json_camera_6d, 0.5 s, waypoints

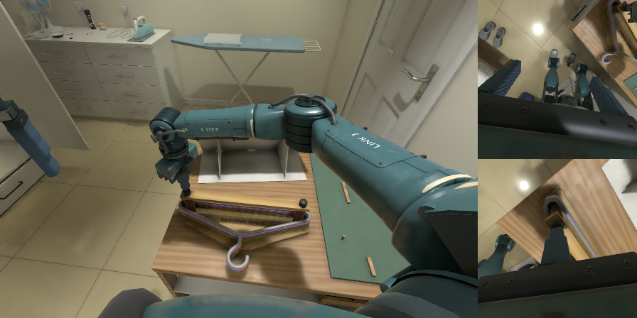R -155 75 630, 1 73 68, 48 -61 64, 0. L -294 25 257, 0 73 68, 91 -28 30, 110. Base. Head -24 43. Camera 639, 0 -73 -68
{"right": {"position": [-0.155, 0.075, 0.630], "rotation": [-0.879, -0.317, 0.356, 0.477, -0.607, 0.636], "gripper": 0.000}, "left": {"position": [-0.294, 0.025, 0.257], "rotation": [-0.409, -0.624, 0.666, 0.913, -0.280, 0.298], "gripper": 0.110}, "base": [0.000, 0.000, 0.000], "head": [-0.420, 0.752]}

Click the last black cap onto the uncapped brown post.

{"right": {"position": [-0.155, 0.093, 0.647], "rotation": [-0.879, -0.316, 0.357, 0.477, -0.606, 0.637], "gripper": 0.000}, "left": {"position": [-0.294, 0.025, 0.257], "rotation": [-0.408, -0.624, 0.666, 0.913, -0.280, 0.298], "gripper": 0.110}, "base": [0.000, 0.000, 0.000], "head": [-0.418, 0.752]}
